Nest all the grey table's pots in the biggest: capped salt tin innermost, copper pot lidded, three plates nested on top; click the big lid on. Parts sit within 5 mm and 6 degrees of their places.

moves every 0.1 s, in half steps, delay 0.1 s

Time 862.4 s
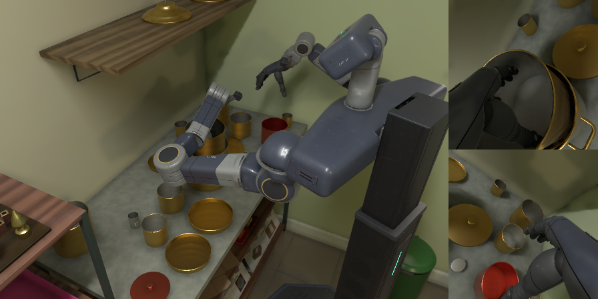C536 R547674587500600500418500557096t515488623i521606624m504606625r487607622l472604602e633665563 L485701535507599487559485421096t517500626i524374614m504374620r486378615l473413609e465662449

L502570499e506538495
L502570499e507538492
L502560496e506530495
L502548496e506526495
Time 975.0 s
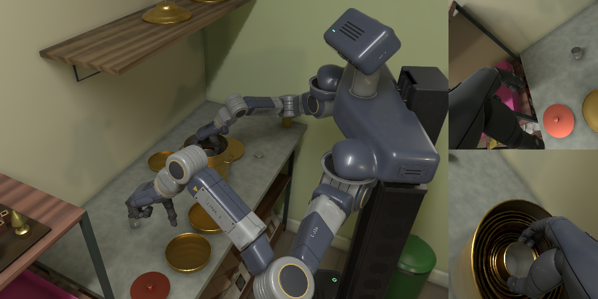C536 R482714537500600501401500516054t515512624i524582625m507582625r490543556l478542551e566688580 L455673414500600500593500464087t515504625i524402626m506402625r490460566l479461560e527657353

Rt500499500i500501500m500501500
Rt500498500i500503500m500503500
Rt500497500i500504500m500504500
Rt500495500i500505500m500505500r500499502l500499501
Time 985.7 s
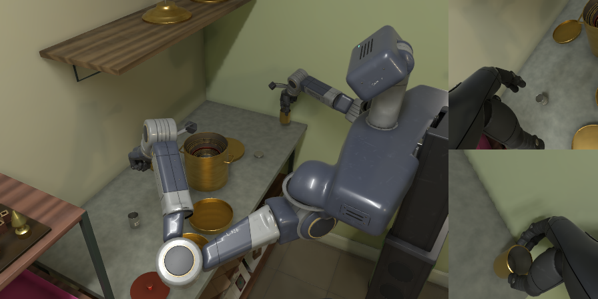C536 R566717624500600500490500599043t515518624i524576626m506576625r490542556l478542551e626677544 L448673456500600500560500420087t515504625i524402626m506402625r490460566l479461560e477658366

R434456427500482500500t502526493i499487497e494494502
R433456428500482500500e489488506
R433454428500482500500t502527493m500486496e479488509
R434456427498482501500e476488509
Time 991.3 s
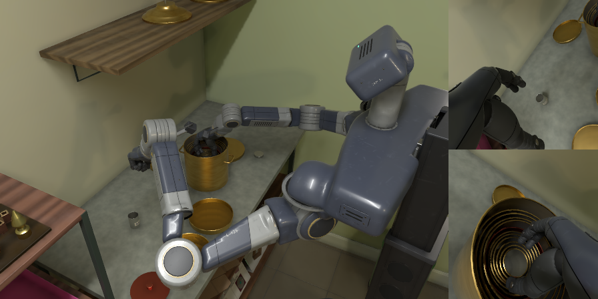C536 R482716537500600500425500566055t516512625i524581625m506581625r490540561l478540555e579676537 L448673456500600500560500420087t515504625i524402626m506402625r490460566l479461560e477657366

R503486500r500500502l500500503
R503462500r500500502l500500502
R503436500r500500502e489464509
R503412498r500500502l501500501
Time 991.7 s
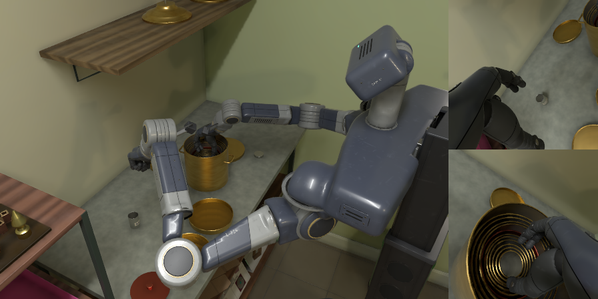C536 R482708538500600500425500566054t515512625i524581625m506581625r490540564l478539558e578673539 L448673456500600500560500420087t515504625i524402626m506402625r490460566l479461560e477658366

R512402503500498500500r500500502l501500501
R526406510500496500500
R550422524500492500500
R574446535500488500500e561486531
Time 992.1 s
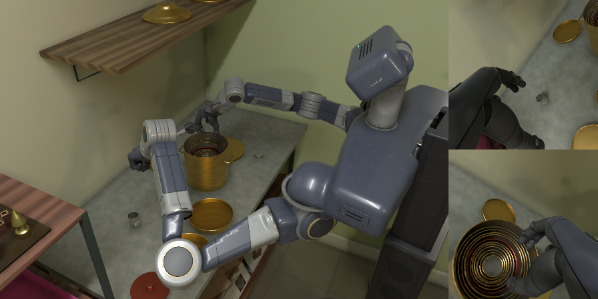C536 R489687541500600500422500562054t515512625i524581625m506581625r490540566l479539559e580665542 L448673455500600500560500420087t515504625i524402626m506402625r490460566l479461560e477658366

R589464541500486500500e583496534
R593468543500486500500
R592468542499486498500
R591470540499484498500
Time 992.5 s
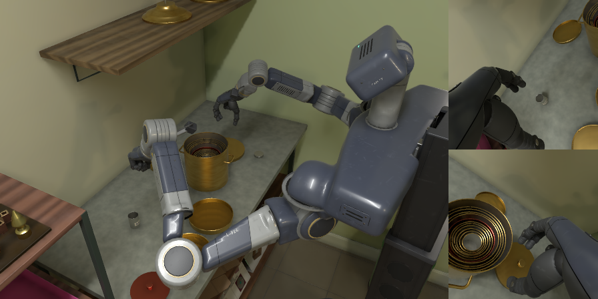C536 R507681549500600500416500554054t515512625i524581625m506581625r490540566l479539559e598665548 L448673456500600500560500420087t515504625i524402626m506402625r490460566l479461560e477658366

R591470540500484500500
R591468540500486500500e578502505
R580472536498488501500e567500500
R562478527500490500500
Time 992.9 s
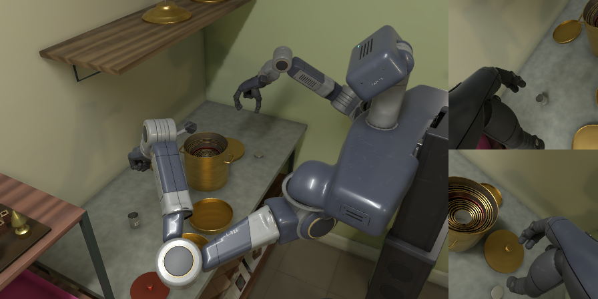C536 R528674559499600500410499544054t515512625i524581625m506581625r490540566l479539559e615666549 L448673456500600500560500420087t515504625i524402626m506402625r490460566l479461560e477657366

R539486517499492498500
R516494508
hold
hold
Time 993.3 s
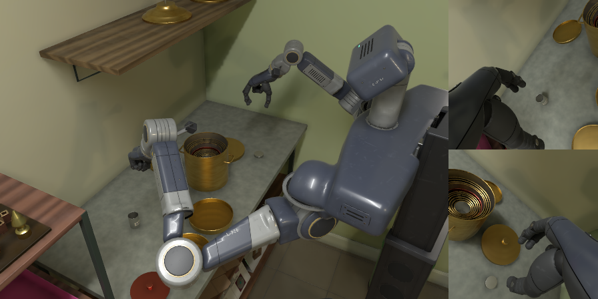C536 R531673560500600499409500542054t515512625i524581625m506581625r490540566l479539559e619666549 L448673456500600500560500420087t515504625i524402626m506402625r490460566l479461560e477657366

hold
hold
B500499499
B498494491
B495485475
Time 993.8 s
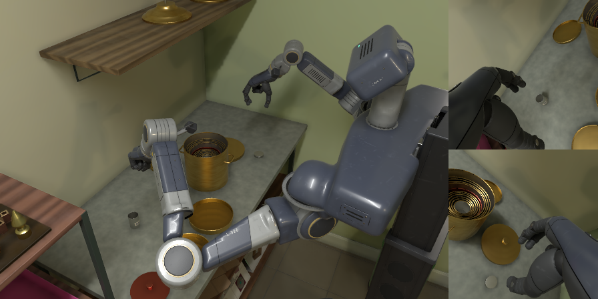C536 R532673561500600500410500543054t515512625i524581625m506581625r490540566l479539559e621666549 L449673457501600500559500419087t515504625i524402626m506402625r490460566l479461560e477657368

B491474458
B487466445
B485462438
B485461436
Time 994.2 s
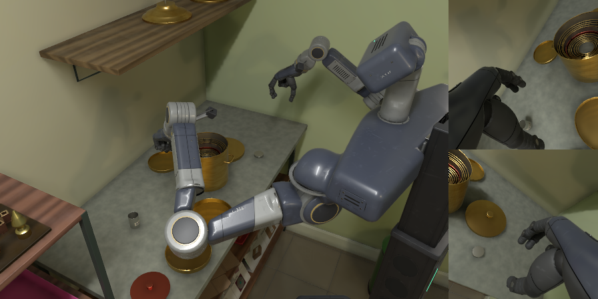C536 R575673579500600499419500558054t515512625i524581625m506581625r490540566l479539559e654666550 L474672492500600500543500410087t515504625i524402626m506402625r490460566l479461560e483657394

B486463440
B488469449
B491477461
B495487478
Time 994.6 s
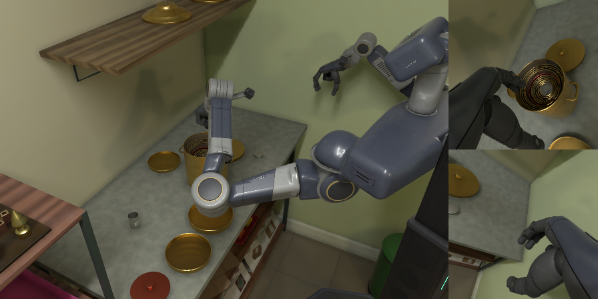C536 R607673586499600499427500569054t515512625i524581625m506581625r490540566l479539559e686666546 L495672514500600500531500405087t515504625i524402626m506402625r490460566l479461560e493657419

hold
hold
hold
hold
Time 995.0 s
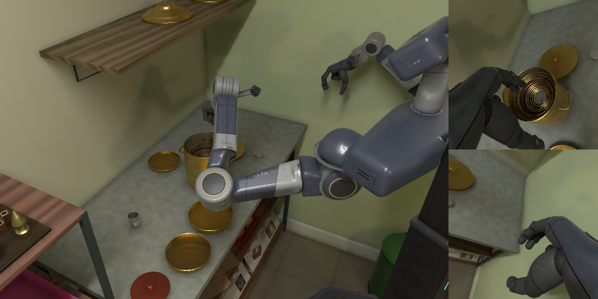C536 R608673586500600500428500569054t515512625i524581625m506581625r490540566l479539559e688666546 L495673514501600500530500405087t515504625i524402626m506402625r490460566l479461560e494658421

hold
hold
hold
hold
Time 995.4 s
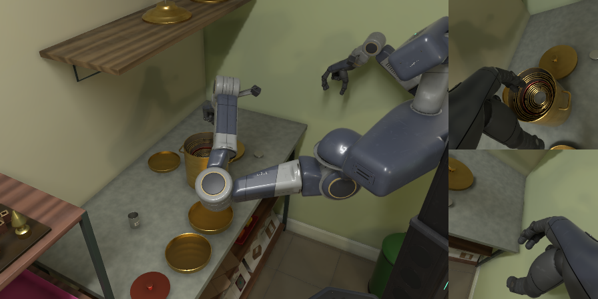C536 R609673586500600499428500570054t515512625i524581625m506581625r490540566l479539559e688666546 L497673515500600500530500405087t515504625i524402626m506402625r490460566l479461560e494657421

hold
R500498497
L508502507t500493500i500506500m500507500
L521512527500496500500t500489500i500510500m500512500
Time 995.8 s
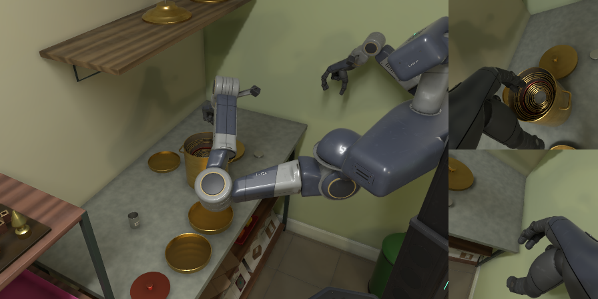C536 R609673586500600499428500569054t515512625i524581625m506581625r490540566l479539559e688666546 L497673515500600500530500405084t515502625i524404626m506403625r490460566l479461560e494657421

L536524548500492500500t500490500i500510500m500512500
L549534568500490500500t500490500i500509500m500512500
L555538579500488500500t500491500i500510500m500505500e507498579
L558540582501488502500t500498500i500502500m500505500e512496582
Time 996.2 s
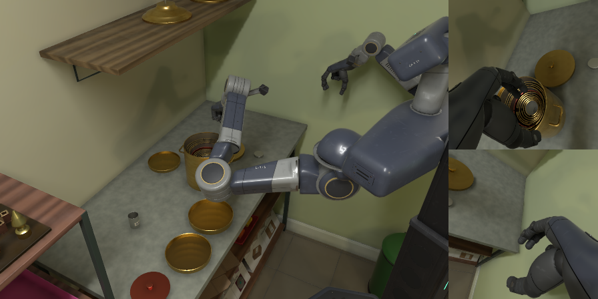C536 R609673586500600500428500569054t515512625i524581625m506581625r490540566l479539559e688666546 L506680530501600499537499407056t515489625i524417626m506418626r490460566l479461560e494658435

L558540582501488502500t500498500i500503500e518500583
L556540580501488502500m500501500e524504585
L555542579500488500500t500490499i499507499m500504499r500500498l500500499e532510585
L554546577502488499500t500499499i500501499m500502499r499500500l501500500e538512583
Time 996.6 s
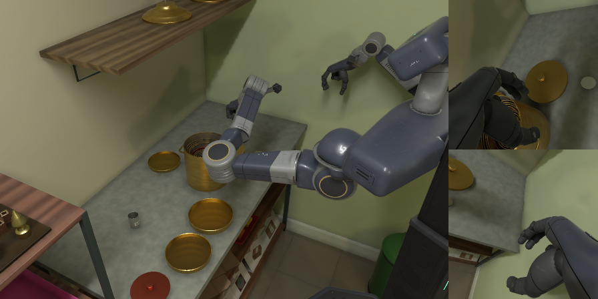C536 R609673586500600500428500569054t515512625i524581625m506581625r490540566l479539559e688666546 L519689548500600499545499411050t515485625i524421626m506421625r490460566l479461559e500658454

L552556571503488500500t500500499i500500499m500499500e540516573
L545568564501488502500t500503500i500498500m500498500r500500501l500500501e544520568
R500498497 L539578556500488500500
L534586549501490502500
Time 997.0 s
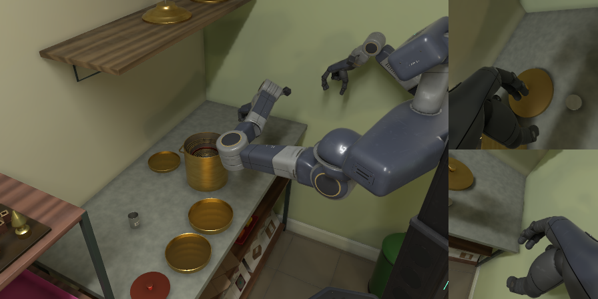C536 R609673586500600500428500569054t515512625i524581625m506581625r490540566l479539559e688666546 L529704563500600499553499415050t515486624i524421625m506421625r490460566l479461560e509662469

L533590545503490500500
L530592540502488499500e551536541
L522586531500488500500e547530534
L514570517501492502500e535526521
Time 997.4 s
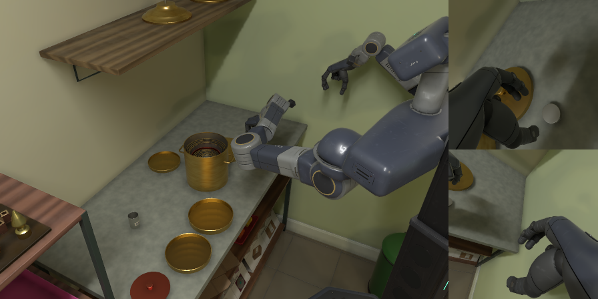C536 R609673586500600499428500569054t515512625i524581625m506581625r490540566l479539559e688666546 L536724573500600499560499420050t515486624i523421625m506420625r490460566l478461560e520670478

L504546505503494500500
L499520498
hold
hold
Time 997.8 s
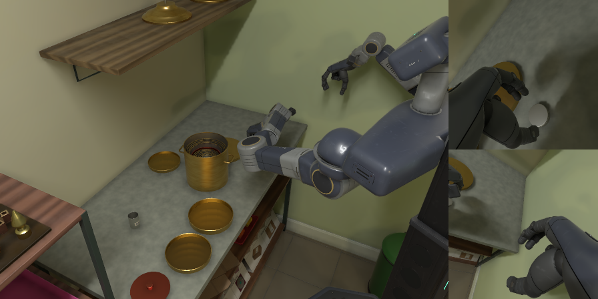C536 R609673586500600499428500569054t515512625i524581625m506581625r490540566l479539559e688666546 L536731574500600500562500422050t515486624i523421625m506421625r490460566l478461560e522673479

hold
hold
hold
L498498497
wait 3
L499514496
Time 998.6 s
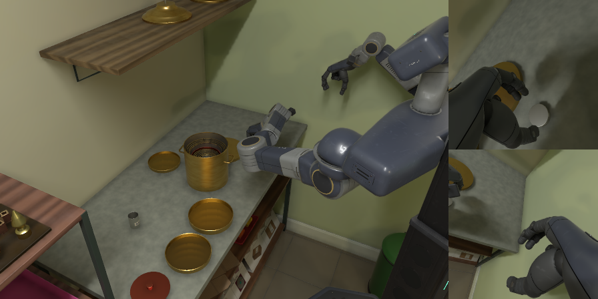C536 R609673586500600499428500569054t515512625i524581625m506581625r490540566l479539559e688666546 L536731574500600500562500422050t515486624i523421625m506421625r490460566l478461560e522673479

L499530496498500501500
L500534497
L502532499
L500528497
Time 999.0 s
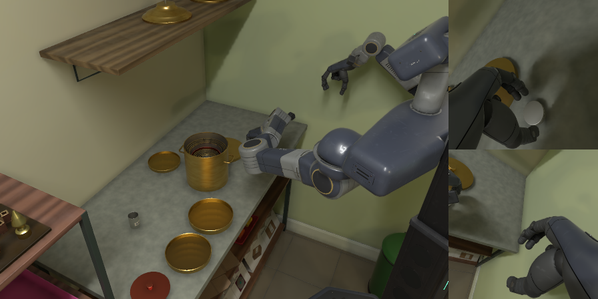C536 R609673586500600499428500569054t515512625i524581625m506581625r490540566l479539559e688666546 L536738573500600499562500422050t515486624i523421625m506420625r490460566l478461560e524676479

L499524496
L499514496
hold
hold
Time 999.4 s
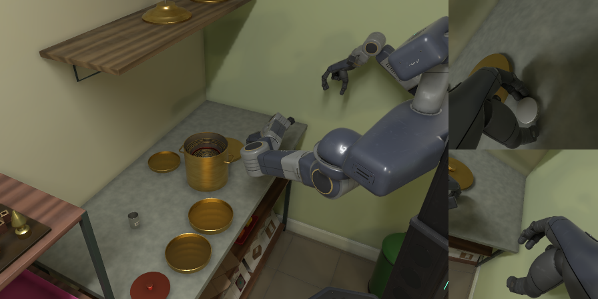C536 R609673586500600499428500569054t515512625i524581625m506581625r490540566l479539559e688666546 L536741573500600500562500422050t515486624i523421625m506420625r490460566l478461560e525678479

Lt500491500i500508500m500508500
Lt500488500i500512500m500511500
Lt500496500i500505500m500504500
Lt501485497i499505499m500505499r500500498l500500498
Lt503470491i499512497m499511496r500500497l501500497
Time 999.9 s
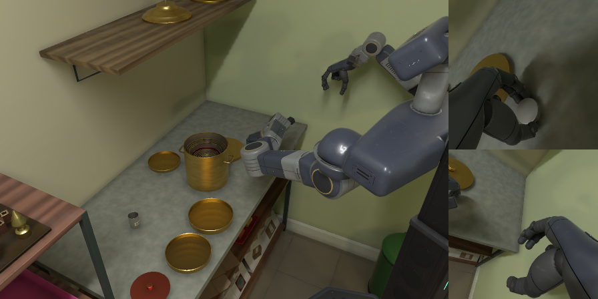C536 R609673586500600499428500569054t515512625i524581625m506581625r490540566l479539559e688666546 L536741573500600500562500422037t515479624i524427625m506427625r490460566l478461560e525678479

Lt504460484i498519495m499518493r500500497
L500492497r500500497l501499497
L500478497t504461484i497522493m500521492r500500497
L499468498t504463485r500500497l500500498e492482503
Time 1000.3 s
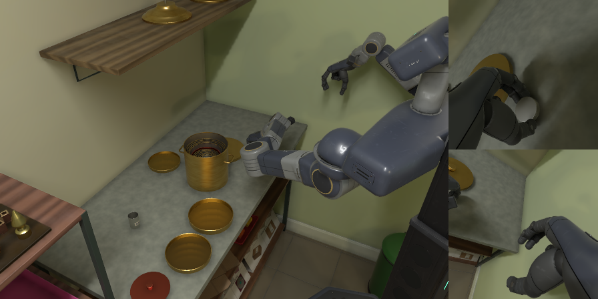C536 R609673586500600499428500569054t515512625i524581625m506581625r490540566l479539559e688666546 L536739573500600500562500422033t515475624i524427625m505428625r490460562l479460556e524677479

L499466498t504464486i498521494m500520493r500500497l500500498e492480503
L500474497t503466487i498518495m500517494l500500498
Lt503469489i498517496m500515495r500499497l500499498
Lt503472491i498515497m500514496l500499498
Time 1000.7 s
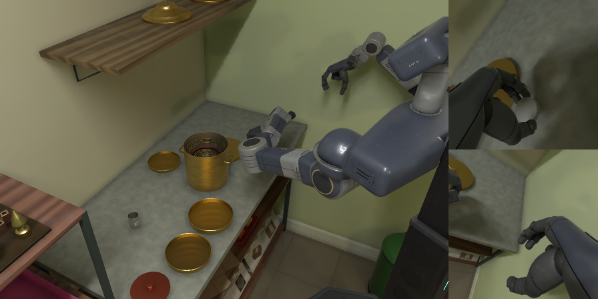C536 R609673586500600499428500569054t515512625i524581625m506581625r490540566l479539559e688666546 L536734573500600500562500422033t515476624i524428625m506428625r490460559l479460553e523674479

L499498498t502473492i498514497m500513496l500499498
Lt502475493r499499499
L499484496t502477493i498513497m500512496l500499499
L496460495r500499499
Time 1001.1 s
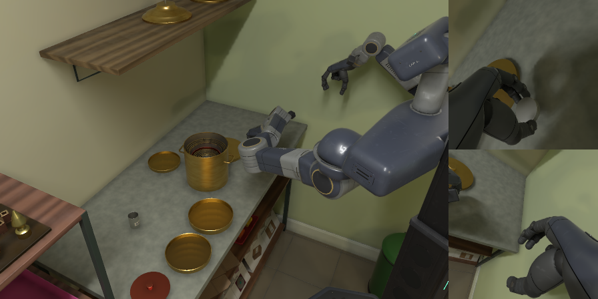C536 R609673586500600499428500569054t515512625i524581625m506581625r490540566l479539559e688666546 L536733573500600500562500422034t515477624i524428625m506428625r490459557l478459551e523674479

L488434489500498500500r500499499
L477412477500496500500t502474492i498514497m500513496r500498499e469460486
L463406466500496500500t503472491i498515496m500514495
L454408458500496500500
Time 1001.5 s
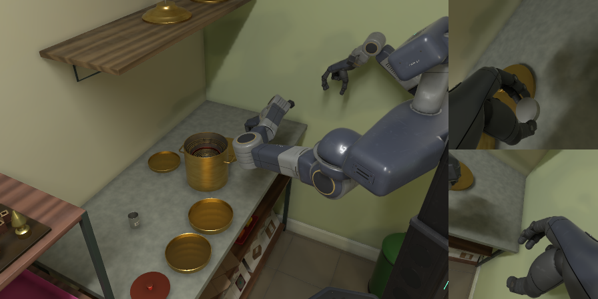C536 R609673586500600499428500569054t515512625i524581625m506581625r490540566l479539559e688666546 L531716569499600500564500423034t515477624i524428625m506428625r490457556l478458551e516667476

L450412453499496498500
L447416453e461462464
L440430448500496500500e460470453
L433448438500496500500e460484443
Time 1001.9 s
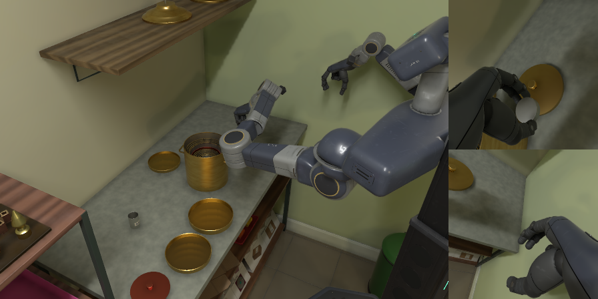C536 R609673586500600499428500569054t515512625i524581625m506581625r490540566l479539559e688666546 L519698559500600500566500425033t515477624i524428625m506428625r490457556l478458551e507660466

L425468432500496500500e461494434
L418486430500496500500e464502429
L417496428e468508421
L419500427499496498500e475510423
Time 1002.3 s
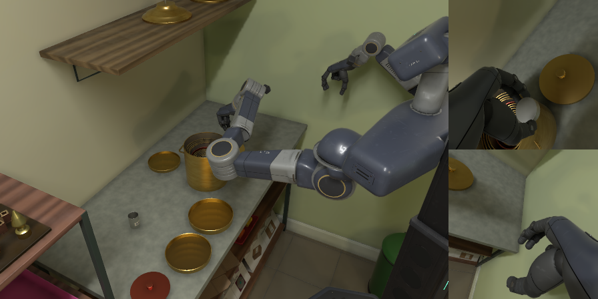C536 R609673586500600499428500569054t515512625i524581625m506581625r490540566l479539559e688666546 L501694544500600500568500427033t515477624i524428625m506428625r490457556l478458551e498660450

L419500427e480510424
L420500428500496500500e486510427
L418500430e490510426
L420500428500496500500e495508435
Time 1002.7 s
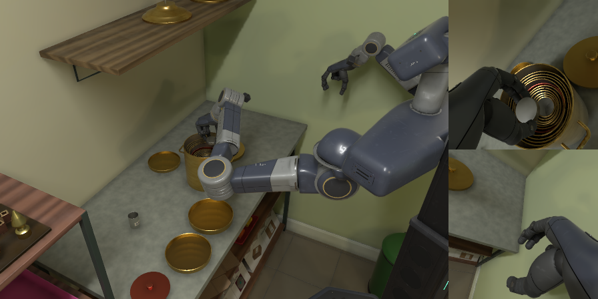C536 R609673586500600499428500569054t515512625i524581625m506581625r490540566l479539559e688666546 L483694528500600500570500429033t515477624i524428625m506428625r490457556l478458551e495662432

L419500427e499510437
L419498427500496500500e501506440
L419500427e503506446
L420504428498496501500e505506452
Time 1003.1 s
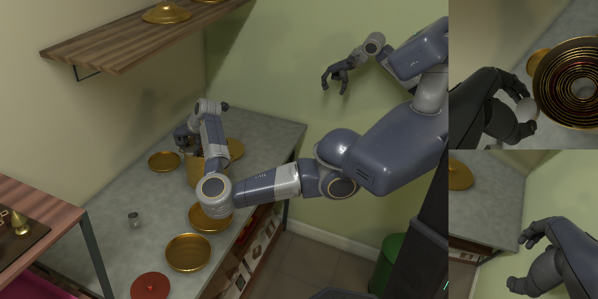C536 R609673586500600499428500569054t515512625i524581625m506581625r490540566l479539559e688666546 L462695510500600500572500431033t515477624i524428625m506428625r490457556l478458551e495664418

L421514430498496501500e508512458
L424528433500496500500e509514463
L425540435500496500500
L429548436500496500500
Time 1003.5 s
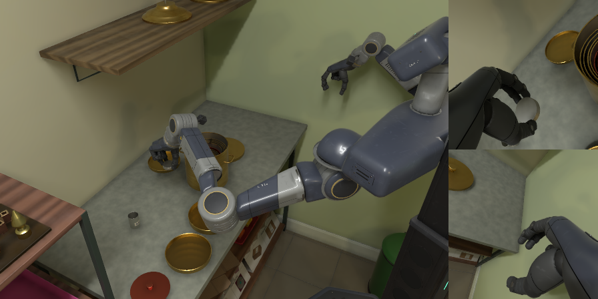C536 R609673586500600500428500569054t515512625i524581625m506581625r490540566l479539559e688666546 L447700498500600499574499433033t515477624i524428625m506428625r490457556l478458551e497667410

L432552437501496502500
L432554437501496502500e510520484
L430554438
L431552440498496501500
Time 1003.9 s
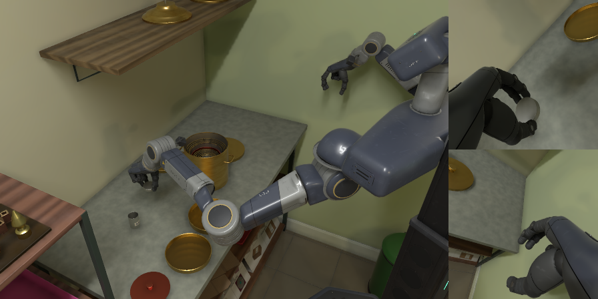C536 R609673586500600500428500569054t515512625i524581625m506581625r490540566l479539559e688666546 L431713484500600500576500434033t515477624i524428625m506428625r490457556l478458551e499672406

L442546446
L455534459501498502500
L472522474501498502500
L490508487
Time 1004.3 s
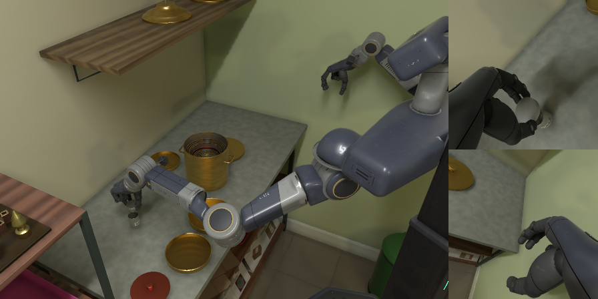C536 R609673586500600500428500569054t515512625i524581625m506581625r490540566l479539559e688666546 L421721475500600500577499436033t515477624i524428625m506428625r490457556l478458551e500675408

hold
hold
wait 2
L503496500
L504496502
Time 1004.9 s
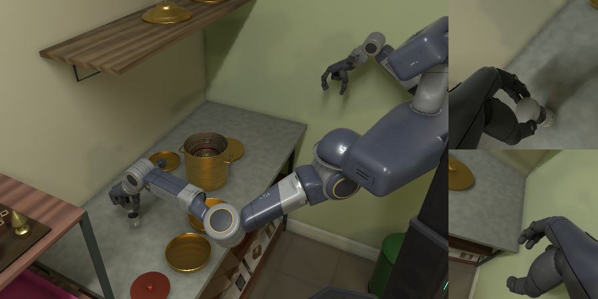C536 R609673586500600500428500569054t515512625i524581625m506581625r490540566l479539559e688666546 L420721474500600500577500436033t515477624i524428625m506428625r490457556l478458551e500675407

hold
hold
hold
L503514498
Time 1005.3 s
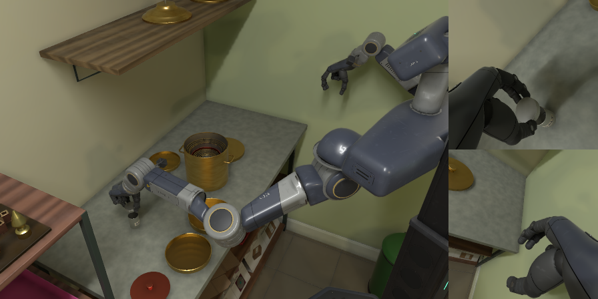C536 R609673586500600500428500569054t515512625i524581625m506581625r490540566l479539559e688666546 L421721475500600499577500436033t515477624i524428625m506428625r490457556l478458551e500675407

L503528495
L503528495
L503522498e500504503
L502516499
